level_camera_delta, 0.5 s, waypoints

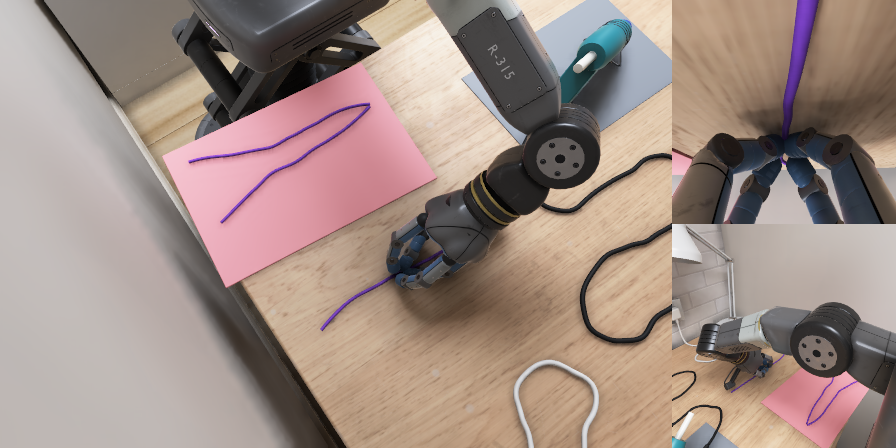R 80 621 151, -57 75 -34, -11 -47 -87, 6, tips 0 -8 122, 8 0 122, 0 12 124, -12 0 123. Camera 1515, 0 95 32, 100 0 0

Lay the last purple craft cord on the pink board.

R502510502500500500494t500500501i500500501m500488502r512500502
